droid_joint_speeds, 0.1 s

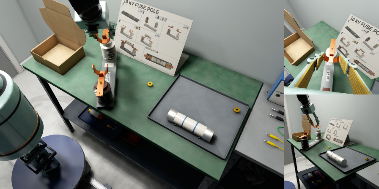R joints 40 25 140 -99 -31 -151, 548 -213 240, 44 29 -85, 56 -83 0, 68. Torso joints 231. Base. Camera -73 -871 918, 49 35 -80, 55 -83 -3

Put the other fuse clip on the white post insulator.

[-0.02, -0.01, 0.03, 0.06, 0.04, -0.08, 0.69, 0.000, 0.000, 0.000, 0.00]
